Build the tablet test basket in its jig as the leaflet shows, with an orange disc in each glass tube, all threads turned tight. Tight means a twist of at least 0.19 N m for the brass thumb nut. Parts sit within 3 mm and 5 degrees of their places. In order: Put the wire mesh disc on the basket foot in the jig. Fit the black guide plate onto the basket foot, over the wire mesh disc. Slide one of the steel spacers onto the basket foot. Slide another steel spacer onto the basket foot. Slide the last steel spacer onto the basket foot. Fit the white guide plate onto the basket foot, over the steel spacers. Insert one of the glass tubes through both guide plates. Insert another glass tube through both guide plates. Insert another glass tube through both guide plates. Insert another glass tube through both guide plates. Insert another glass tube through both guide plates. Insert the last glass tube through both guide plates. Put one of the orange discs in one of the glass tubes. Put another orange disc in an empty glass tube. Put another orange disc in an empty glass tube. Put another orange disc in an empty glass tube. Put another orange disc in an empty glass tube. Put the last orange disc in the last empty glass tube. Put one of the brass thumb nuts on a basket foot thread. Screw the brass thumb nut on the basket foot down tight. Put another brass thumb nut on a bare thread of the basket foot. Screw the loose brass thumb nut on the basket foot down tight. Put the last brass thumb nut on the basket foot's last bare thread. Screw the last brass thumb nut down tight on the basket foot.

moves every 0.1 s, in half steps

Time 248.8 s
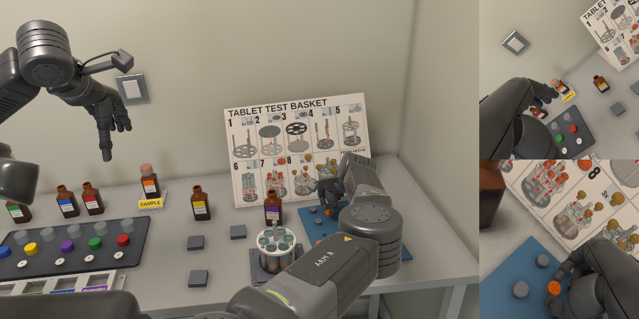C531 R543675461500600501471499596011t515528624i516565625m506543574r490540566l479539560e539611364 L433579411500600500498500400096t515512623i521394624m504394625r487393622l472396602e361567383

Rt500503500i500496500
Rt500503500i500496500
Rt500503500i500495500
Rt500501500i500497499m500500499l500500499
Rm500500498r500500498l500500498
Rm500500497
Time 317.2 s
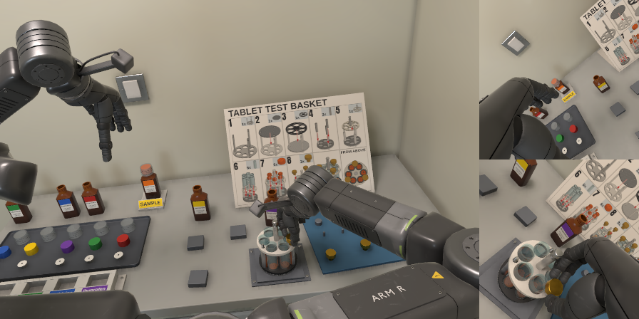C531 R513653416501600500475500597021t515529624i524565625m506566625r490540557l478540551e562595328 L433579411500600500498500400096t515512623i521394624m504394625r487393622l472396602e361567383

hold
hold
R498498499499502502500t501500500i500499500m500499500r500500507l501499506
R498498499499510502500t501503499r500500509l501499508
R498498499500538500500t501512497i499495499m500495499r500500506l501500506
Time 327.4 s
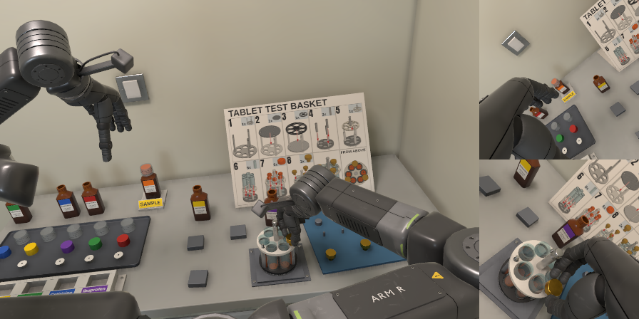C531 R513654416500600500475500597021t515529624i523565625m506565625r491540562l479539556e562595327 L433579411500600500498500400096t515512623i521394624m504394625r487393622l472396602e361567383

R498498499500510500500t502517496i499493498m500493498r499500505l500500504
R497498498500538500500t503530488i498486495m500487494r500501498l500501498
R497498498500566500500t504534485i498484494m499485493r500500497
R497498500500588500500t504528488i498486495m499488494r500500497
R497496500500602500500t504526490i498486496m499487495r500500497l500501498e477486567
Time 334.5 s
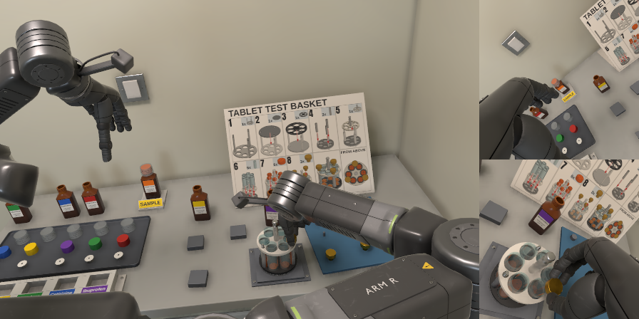C531 R513654415500600500525500597016t514532624i523563625m506563625r490540561l479540556e561595332 L433579411500600500498500400096t515512623i521394624m504394625r487393622l472396602e361567383

R497496500500614500500t503519494i499490497m499491496l500500498e464490588
R498496499501618498500t503517495i499491497m499492497r500501497l500500498
R500496500500618497500t503515496i499493498m500494498r500501497l500500498
R498496499498618499500t503513496i499494498l500501498e436496592
R498496499498596499500t503512497i499495499m500496499l500501498
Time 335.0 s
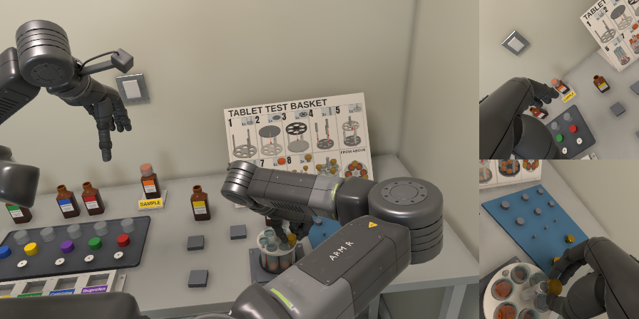C531 R513654416500600500596500529017t514531624i524563625m506563625r490541557l479541552e549594355 L433579411500600500498500400096t515512623i521394624m504394625r487393622l472396602e362567383

R497496498498554499500t503510497i499496499r500501499e468490538
R500498497t503509498m500497499l500501499
R500496497500502500500t503507498i499497499
Rr499501499
Rt502506498i499498499m500498499
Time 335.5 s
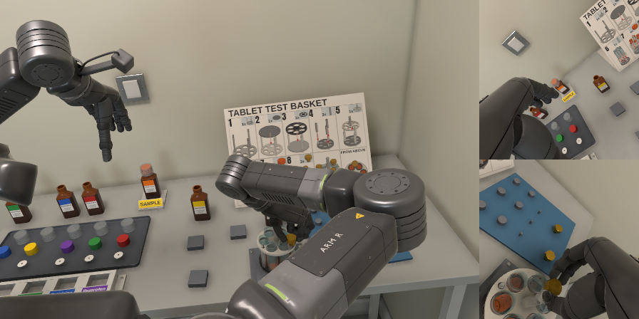C531 R513654416500600500599500515018t515530624i524563625m506563625r490542556l478542551e545593360 L433579411500600500498500400096t515512623i521394624m504394625r487393622l472396602e361567383

R498498499500498500500t500502500i500499500m500499500r500501500
R498498499500492500500t499500500i500501500m500501500r501499501
R500498497500456500500t500499500m500502500
R500498497500414500500t500499500i500502500m500502500
R500498497500390500500t500499500i500502500m500502500
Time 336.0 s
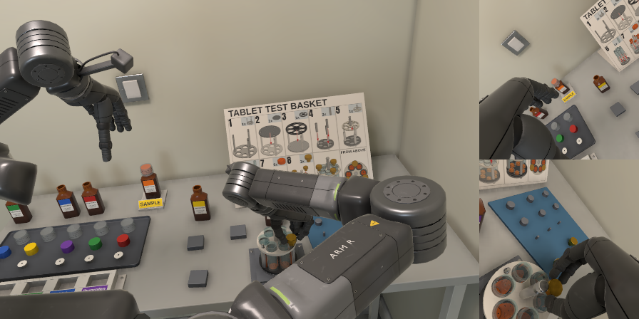C531 R513654416500600500585500553022t515528625i524565625m506565625r491541557l478542551e549593354 L432579411500600500498500400096t515512623i521394624m504394625r487393622l472396602e361567383

R500496497500382500500t500499500m500501500e560502403
R497496498502382501500
R497496498502384501500
R496496499502392501500r500499502l500499502
R497496500502406501500l500498503
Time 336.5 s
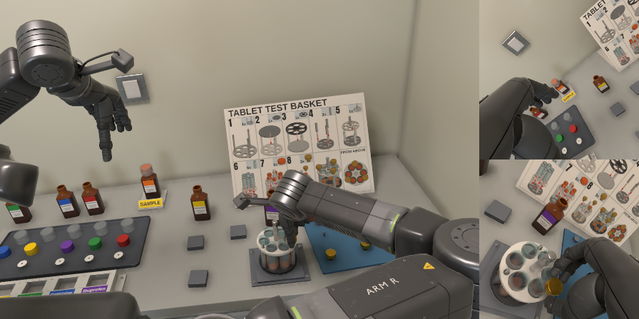C531 R513654415501600499503501600024t515527624i524566625m506566625r491541558l478541552e561595332 L433579411500600500498500400096t515512623i521394624m504394625r487393622l472396602e361567383

R498496499502420501500r499499506l500499502e513498465
R500496500502452501500l501498503
Rl501498503
Rr500500502l501498503
Rr500500502l500500502
Rt500501500r500500503l500501503
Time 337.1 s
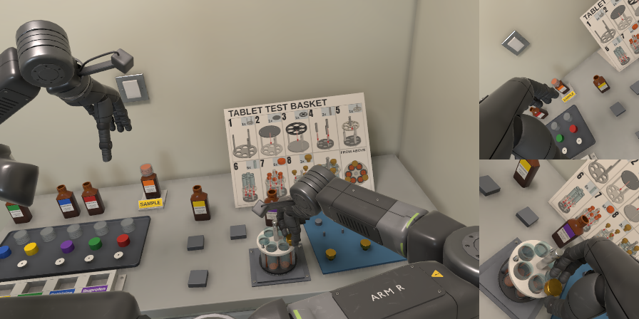C531 R513654416500600500475500597024t515527624i524566625m506566625r490540564l479538557e562595327 L433579411500600500498500400096t515512623i521394624m504394625r487393622l472396602e361567383

Rt500502500r500500502
R497496498500504500500t501511498i499495499m500496499r500501500l500501501
R497498498500524500500t500503500i500497500m500498500r500501500l500500501
R497498498500556500500t501508498i499497499m500497499r500500499
R498498499500580500500t502517495i499493498m500493498r500500497l500500498
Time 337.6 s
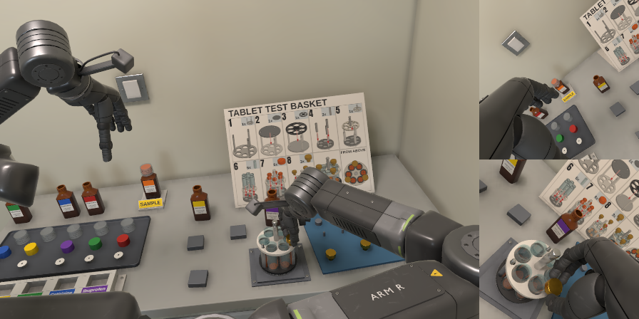C531 R513654415500600499493501600019t514530624i524564625m506565625r490541566l478539559e562595329 L433579411500600500498500400096t515512623i521394624m504394625r487393622l472396602e361567383

R497498500501596498500t503522492i498490497m499490496l501500497
R497496500501608498500t503520493m499491496r500500497
R497496500500616500500m499491496r500500497l501501498
R499496502500618500500t503517495m500491497l501501498e446494599
R500496500500620500500t503516495i499492498m500492498r500500497l500500498
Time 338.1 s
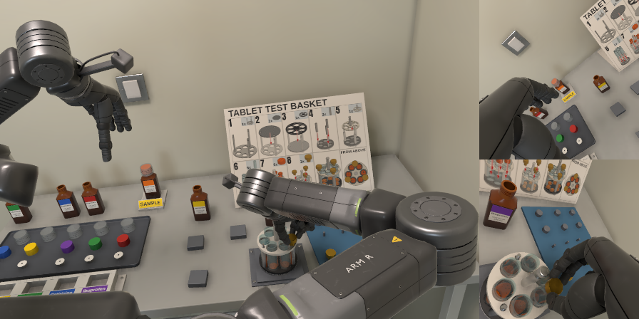C531 R513654416499600500576501565016t514532624i524563625m506563624r490541561l479540556e553594348 L433579411500600500498500400096t515512623i521394624m504394625r487393622l472396602e361567383

R498496499500614497500t503515496m500493498r500500497l500500498e439494584
R498496496498576499500t503513496i499494498m500494498l500500498
R498496496498534499500t503511497i499495499m500495498r500501497l500501498
Rt503509498i499497499m500497499l500501498
Rt503508498
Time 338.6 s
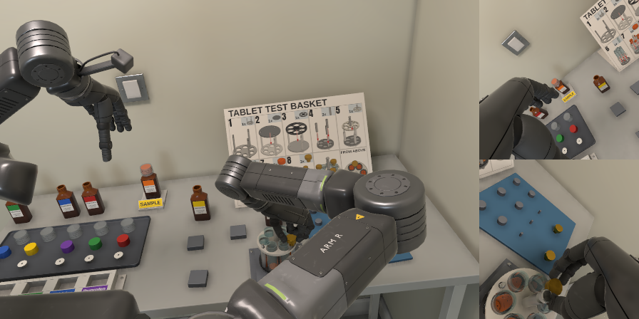C531 R513654416500600500599500515017t514531624i524563625m506563625r490541557l479541552e545594359 L433579411500600500498500400096t515512623i521394624m504394625r487393622l472396602e361567383

Rt502506498i499497499m500498499r499502499l500501499
Rt501504499i500499499m500499499r500501500
R498498499500498500500t500501500i500499500m500499500r500500501l500500501
R498498499500476500500t499500500i500501500m500501500r500499501
R498496499500432500500t500499500i500502500m500502500r500499500e533488457
R498498499500398500500t500498500i500503500m500503500
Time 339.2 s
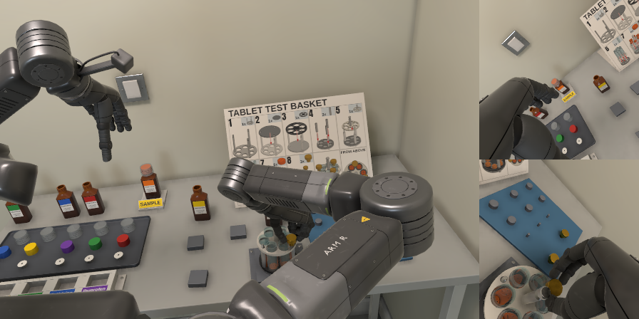C531 R513654416500600500593500535021t514529625i524564625m506564625r490541557l478541552e548593356 L432579411500600500498500400096t515512623i521394624m504394625r487393622l472396602e361567383

R500498497500386500500i500502500
R498498496500382500500m500501500
R498496496502382501500
R497498498502386501500r500500501l500499501e537504414
R497498498502400501500r500500504l501499503
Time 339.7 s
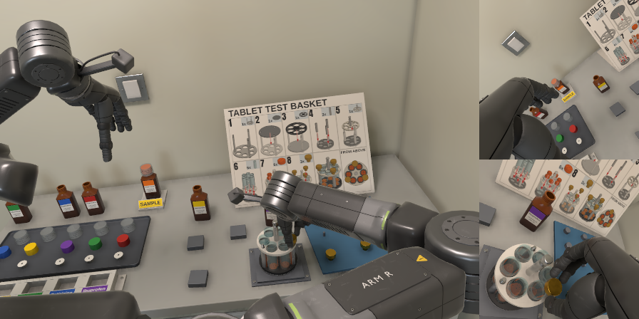C531 R513654415500600499520501598024t514527625i524566625m506566625r490541557l478541553e560594333 L433579411500600500498500400096t515512623i521394624m504394625r487393622l472396602e361567383

R496496499502412501500t501500500r500499503l500500503
R498496499502436501500r500499507l500500503
R500496500502470501500l500500503
Rl500500502
Rl500500502
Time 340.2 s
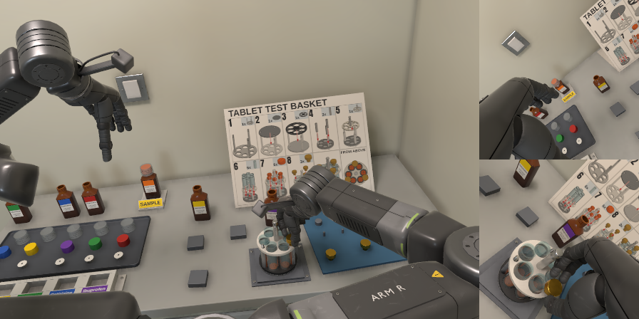C531 R513654416500600500475500597024t515527625i524566625m506566625r490540565l478540557e562595327 L433579411500600500498500400096t515512623i521394624m504394625r487393622l472396602e361567383

Rr500500501
Rt500504500i500497500m500497500l501499502
Rt500506499i499499500m500498500
R498498499500510500500t501517495i499493498m500493497r500501498l501499499
R497498498500540500500t503527490i498489496m500489495r500500497l500500497
R496496499500568500500t502519494i499492498m500492497l501500497
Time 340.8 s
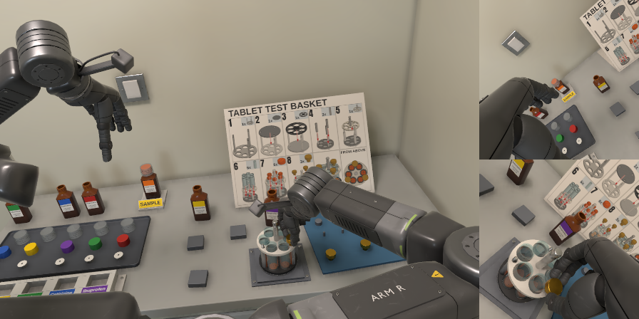C531 R513654415500600500486500599017t514532624i524564625m506563624r490540564l479539558e562595328 L433579411500600500498500400096t515512623i521394624m504394625r487393622l472396602e361567383

R497496500501586498500t503520493i499491498m500492497r500500497l501501497
R497496500501594498500t503519493r500500497
R497496500501600498500t504518494i499492498l500500498
R499496502500602500500t504515495i498494498m500493497r500500497l500500498
R500496500500602500500t505514496i498495498l500500498e454494585
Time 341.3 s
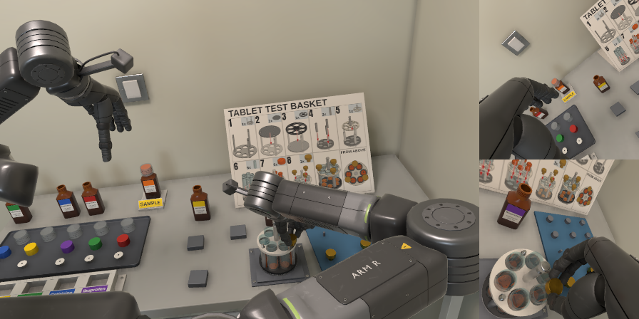C531 R513654416499600500563500577016t513532624i524563625m506564625r491540560l479540554e556594344 L432579411500600500498500400096t515512623i521394624m504394625r487393622l472396602e361567383

R498496499498600499500t505512496m499494498r500501497l500501498
R498496499500572497500t506512496i499496498m499495498l500501498
R498496499498534499500
R500496497498510499500t508514496i499495499m500494498r499501499
Rt509517494i499493498m500492497l500501499
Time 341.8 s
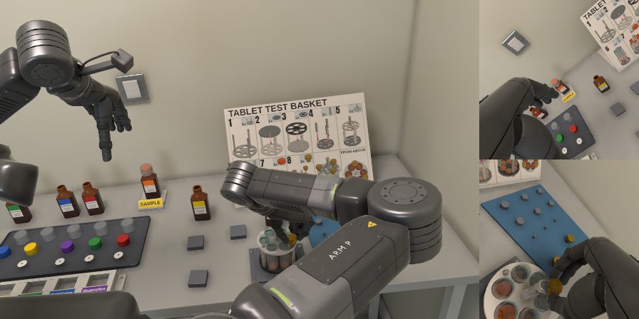C531 R513654416500600500593500537017t512532623i524564624m506564624r490541557l479541552e548594355 L433579411500600500498500400096t515512623i521394624m504394625r487393622l472396602e361567383

Rt509519494i498491498m500492497r499501499
R498496499500500500500t505513496i499494498m500495498
R497496500500498500500t501503500i499499500m500499500l500499500
R498498499500486500500t499499500i500501500m500501500r501499501e507492490
R498498499500450500500t500499500i500502500m500502500
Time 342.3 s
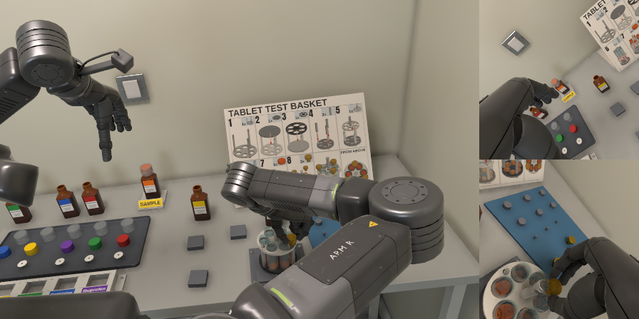C531 R513654416500600500590500544019t511530624i524565625m506563624r490541557l478541551e549594355 L433579411500600500498500400096t515512623i521394624m504394625r487393622l472396602e361567383

R498498499500418500500
R500498497500402500500i500501500
R498498496500398500500i500498500e545506414
R498496496500398500500i500498500
R498496499502400501500t500502499
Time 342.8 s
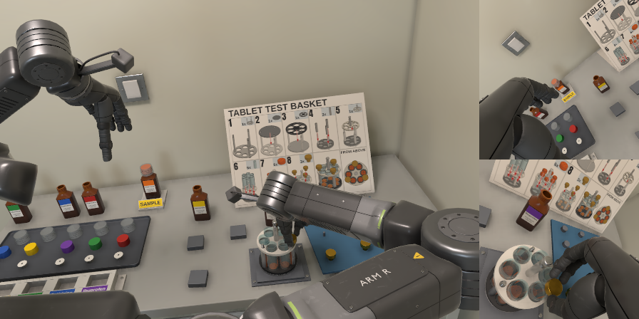C531 R513654416501600500534500594020t512529624i524565625m506565624r491541557l478541551e559594336 L433579411500600500498500400096t515512623i521394624m504394625r487393622l472396602e361566383

R498498499502406501500
R498496499502414501500
R498496499502442501500
R499496502502474501500m500499500
R498498499t499503500
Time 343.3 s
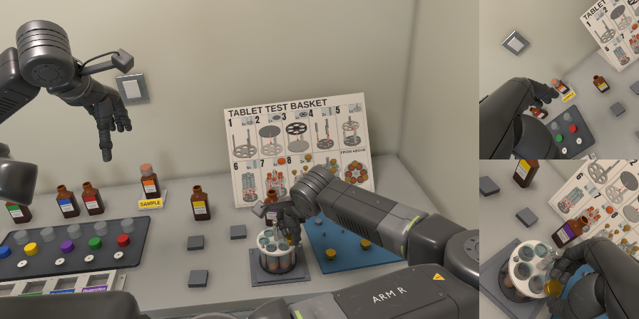C531 R513654416500600501474499597020t512529624i524564625m506565624r491541557l478541551e562596327 L433579411500600500498500400096t515512623i521394624m504394625r487393622l472396602e361567383

hold
hold
Rt505502501i497492500m498493501
Rt507512500m498492501
Rt509515500i497492500m497491501
Rt508518498i497492499m498491500
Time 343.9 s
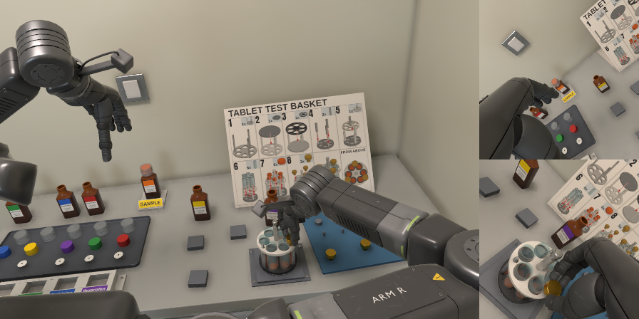C531 R513653416500600501475499597017t514529626i522562627m503560627r491541557l478541551e562596327 L433579411500600500498500400096t515512623i521394624m504394625r487393622l472396602e361567383

Rt508525495i497491499m499489498
R498502499t507530490i498489498m502487495
Rt503527491m504487493
Rt500521493m504490494
hold
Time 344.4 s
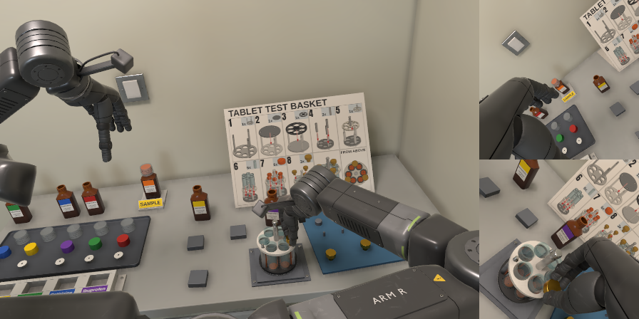C531 R513653416500600501474499597015t518531627i520564628m504559628r491541557l478541551e562596327 L433579411500600500498500400096t515512623i521394624m504394625r487393622l472396602e361567383

Rt495509495m501498497
Rt492509494
Rt490511492m501498497
Rt491519490m501495496
Rt496526489m501492495
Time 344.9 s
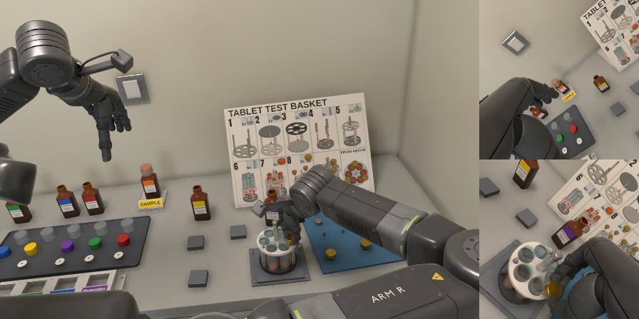C531 R512653416500600501475499597016t509530623i519562628m504560626r491541557l478541551e562596327 L432579411500600500498500400096t515512623i521394624m504394625r487393622l472396602e361567383

R500500497498508499500t503528491m500489494
R498504496498524499500t514518496m499497501
R497504498500536500500t519515496m499495501
R497506498499542502500t519513496i500489497m499491500e497496515
R495506496499542502500t519512497i500488497m500491500
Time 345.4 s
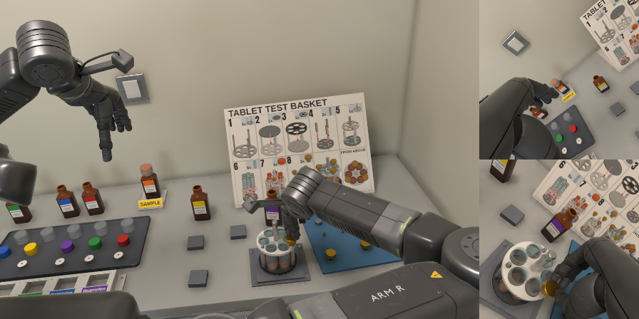C531 R513653416500600501496499600004t507541621i520563628m503556626r491541557l478541551e562595329 L433579411500600500498500400096t515512623i521394624m504394625r487393622l472396602e361567383

R492506497499540502500i499487497m501493499
R490506497500540500500t518511497i499486496m501500499
R487506498499542502500
R485506497499542502500
R487508498499540502500e487492535
